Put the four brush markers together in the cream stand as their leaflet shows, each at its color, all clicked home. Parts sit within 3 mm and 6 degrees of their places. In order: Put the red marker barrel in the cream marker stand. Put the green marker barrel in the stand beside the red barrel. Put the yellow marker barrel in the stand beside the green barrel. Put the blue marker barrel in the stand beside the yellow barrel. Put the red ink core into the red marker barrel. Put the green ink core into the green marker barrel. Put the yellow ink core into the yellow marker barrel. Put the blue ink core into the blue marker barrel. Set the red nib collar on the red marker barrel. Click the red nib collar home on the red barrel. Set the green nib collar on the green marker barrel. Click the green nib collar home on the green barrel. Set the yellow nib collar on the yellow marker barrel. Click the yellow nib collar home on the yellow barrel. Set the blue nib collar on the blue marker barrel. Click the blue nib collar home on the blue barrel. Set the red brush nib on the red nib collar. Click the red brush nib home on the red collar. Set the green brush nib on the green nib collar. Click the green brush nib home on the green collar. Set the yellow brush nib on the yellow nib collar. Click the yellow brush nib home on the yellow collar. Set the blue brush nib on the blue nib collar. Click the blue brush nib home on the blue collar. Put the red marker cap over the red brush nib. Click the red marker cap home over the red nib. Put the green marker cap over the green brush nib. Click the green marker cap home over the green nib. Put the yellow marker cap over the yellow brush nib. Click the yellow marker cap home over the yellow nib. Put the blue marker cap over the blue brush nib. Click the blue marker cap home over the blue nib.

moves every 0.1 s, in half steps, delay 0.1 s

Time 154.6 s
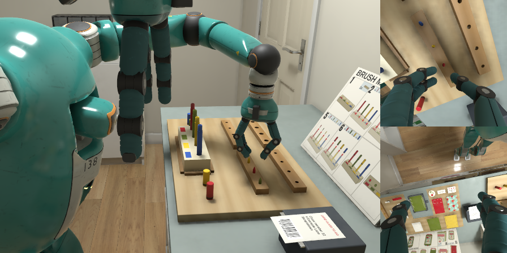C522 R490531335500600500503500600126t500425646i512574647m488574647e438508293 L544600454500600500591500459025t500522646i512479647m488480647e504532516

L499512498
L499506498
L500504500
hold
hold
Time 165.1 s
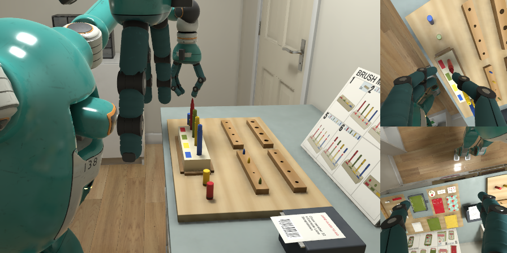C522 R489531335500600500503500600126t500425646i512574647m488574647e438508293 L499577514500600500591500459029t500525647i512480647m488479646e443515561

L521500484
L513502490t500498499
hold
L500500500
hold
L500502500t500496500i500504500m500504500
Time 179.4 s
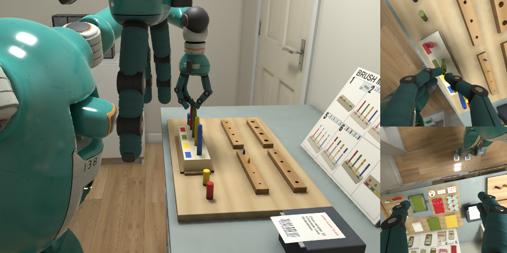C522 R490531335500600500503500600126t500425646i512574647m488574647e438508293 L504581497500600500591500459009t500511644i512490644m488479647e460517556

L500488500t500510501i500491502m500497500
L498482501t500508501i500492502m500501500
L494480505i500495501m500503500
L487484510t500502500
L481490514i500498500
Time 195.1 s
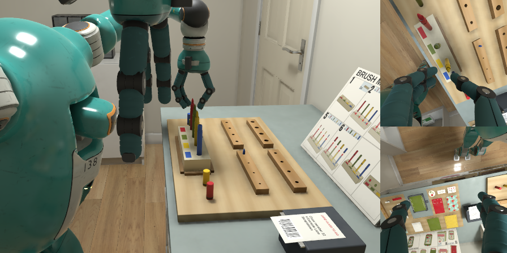C522 R490531335500600501503500600126t500425646i512574647m488574647e438508293 L502577484500600500591500459025t500522645i512480646m488479647e469516551

L494508505
L500510500
L502512499
L502512499
L500512500
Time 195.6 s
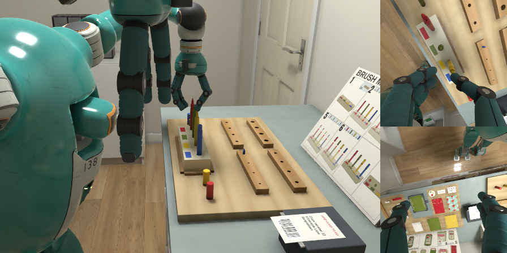C522 R489531335500600500503500600126t500425646i512574647m488574647e438508293 L502579485501600500591499459024t500521645i512479647m488479647e469516552

L500514500t500502501
L501514502t500503502
L500514503t500504502
L498512501t500505503
L497506502t500507503
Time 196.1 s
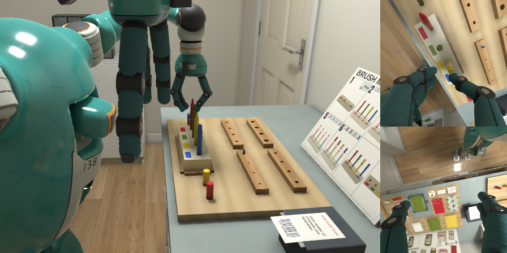C522 R489531335500600501503499600126t500425646i512574647m488574647e438508293 L502579485502600500591498459022t500518644i512479647m488479647e469517552

L497500502t500507504
L498494501t500507503
L500488500t500506502
L507488492
L515492486t500499499
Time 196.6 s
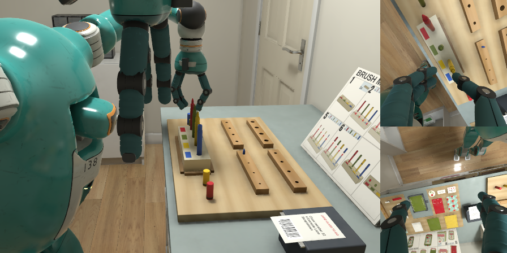C522 R489531335500600500503500600126t500425646i512574647m488574647e438508293 L502577484500600500591500459030t500526647i512479647m488479647e469516551

L520498483t500497499
L521500484t500496499
L513502490
hold
hold
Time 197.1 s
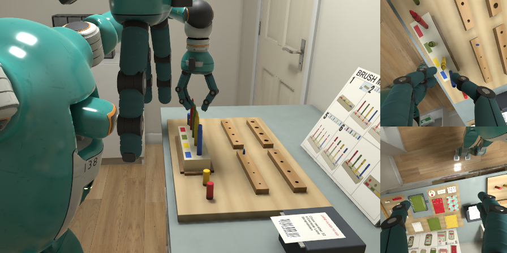C522 R490531335500600500503500600126t500425646i512574647m488574647e438508293 L506577481500600500591500459026t500523646i512479647m488479647e474517548

hold
L502510499t500497500i500501500m500502500
L502520499t500494500i500505500m500505500
L502524499t500494500m500505500
L502518499t500494500i500505500m500506500
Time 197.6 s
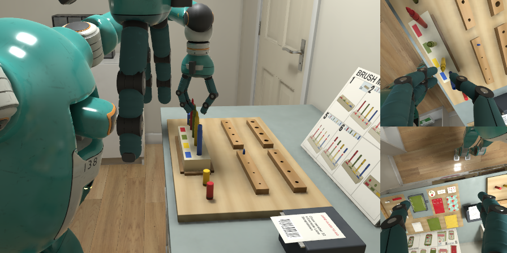C522 R490531335500600500503500600126t500425646i512574647m488574647e438508293 L506580481500600500591500459018t500518646i512482647m488483647e475518548

L500512500t500494500i500505500m500506500
L500506500t500494500i500505500m500506500
Lt500494500i500505500m500506500
Lt500494500i500505500m500506500
L500502500t500494500i500505500m500506500
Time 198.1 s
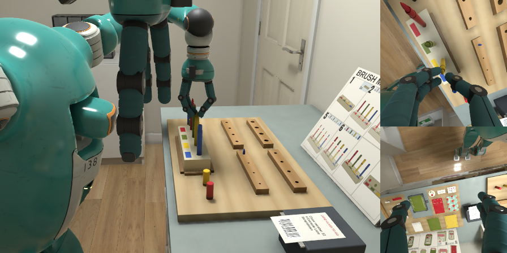C522 R490531335500600500503500600126t500425646i512574647m488574647e438508293 L507582481500600500591500459003t500509646i512489647m488491647e475519548

Li500505500m500505500
Lt500498499i500501499m500501499
L500500500t500496497i500503498m500502498
L500496500t500495497i500504498m500502498
L500490500m500503499
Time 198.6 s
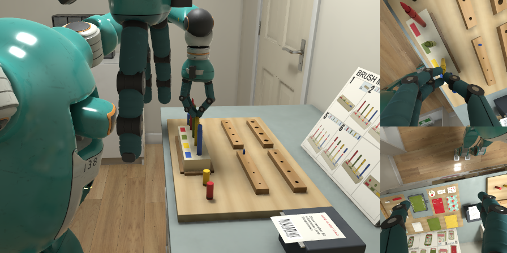C522 R490531335500600500503500600126t500425646i512574647m488574647e438508293 L506582481500600500591500459000t500506645i512490646m488495646e475519548

L500488500i500505499
L500492500
L500496500
hold
L500498500
hold
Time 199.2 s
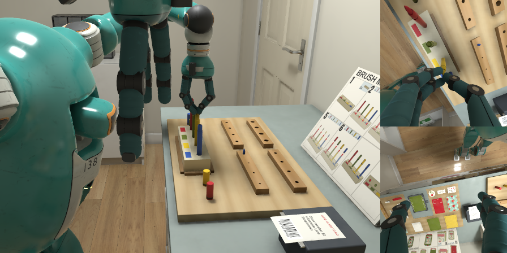C522 R490531335500600500503500600126t500425646i512574647m488574647e438508293 L506580481500600500591500459000t500506645i512491647m488496646e475518548

hold
hold
L500508500t500498499i500502499m500501500
L500514500t500501500i500501500m500501500
L500512500t500502500i500498500m500498500
L500506500t500503500i500497500m500497500
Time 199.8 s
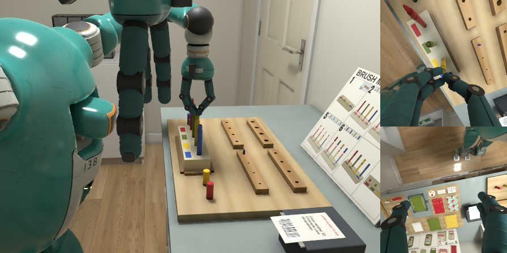C522 R490531335500600500503500600126t500425646i512574647m488574647e438508293 L506581481500600500591500459000t500507646i512491647m488496646e475519548

Lt500503500i500496500m500495500
Lt500508500i500492500m500491500
Lt500512500i500490500m500487501
L500496500i500493500m500488501
L500488500e496488501
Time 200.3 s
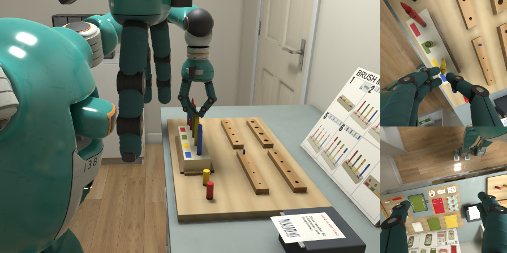C522 R490531335500600500503500600126t500425646i512574647m488574647e438508293 L506582481500600500591500459016t500517646i512482647m488486646e475519548

L503480500
L504468499
L513460500
L538474501
L566496501
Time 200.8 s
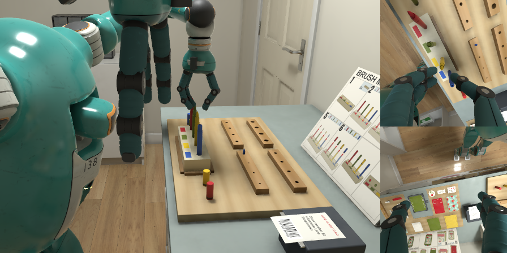C522 R489531335500600500503500600126t500425646i512574647m488574647e438508293 L509574481500600500591500459024t500521645i512480647m488480647e476516547

L577522500
L580540500
L577554500
L573560500e537524472
L566564501
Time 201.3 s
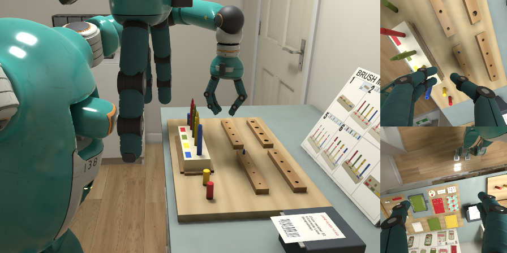C522 R490531335500600500503500600126t500425646i512574647m488574647e438508293 L529583481499600500591501459024t500521645i512480647m488480647e486522540

L558562501
L540560500
L524552499
L510542500
L503530500
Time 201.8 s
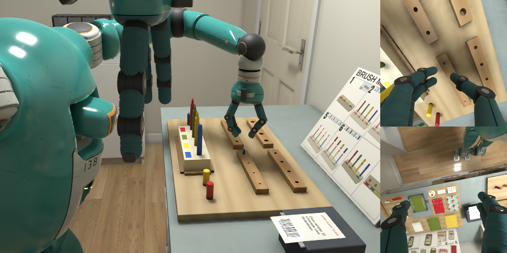C522 R490531335500600500503500600126t500425646i512574647m488574647e438508293 L541599481500600500591500459024t500521645i512480647m488480647e492530536

L500518500
L500512500
hold
L500504500
hold
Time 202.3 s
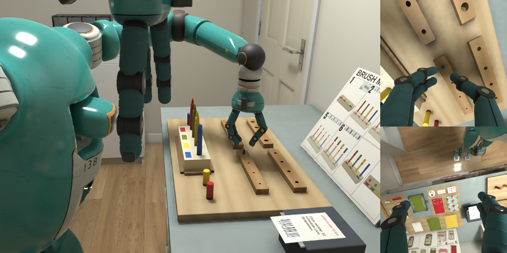C522 R490531335500600500503500600126t500425646i512574647m488574647e438508293 L541603481500600500591500459024t500521645i512480647m488480647e492531536

hold
hold
L499514498t500495500i500506500m500506500
L499528498
L498532501t500495500
